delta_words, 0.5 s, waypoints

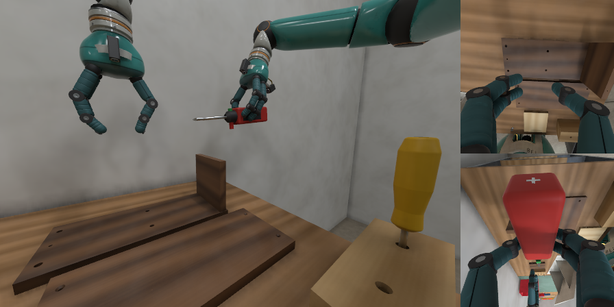R 31 -47 423, -30 93 -22, 58 -1 -81, 35, tips 0 -26 145, 12 26 147, -12 26 146. L -204 -12 291, 0 100 0, 82 0 57, 44, tips 0 31 145, 12 -30 147, -12 -30 146. Base. Camera 202, 0 14 99, 100 0 0

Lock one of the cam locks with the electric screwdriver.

R left 8 away 23 tipaway 0 close 15t500536482i500469487m500470488 L right 0 close 1t500500500i500500500m500501500 B500500500
